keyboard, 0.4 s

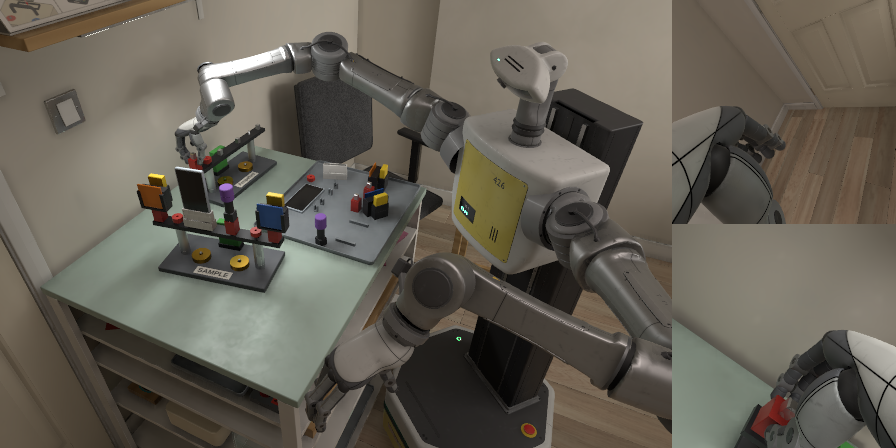R -418 715 1244, -1 100 2, -90 -2 44, 21, tips 16 32 134, 25 70 135, 6 69 135, -11 47 60. L 27 639 415, 0 100 0, 93 0 38, 104, tips 9 10 133, 25 -112 135, 6 -113 135, -11 -113 131. Base. Camera 872, 0 61 79, 100 0 0

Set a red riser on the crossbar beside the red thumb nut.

R> f2 w1 z2 thumb 2 -15 4 index 0 8 2 middle 0 9 3
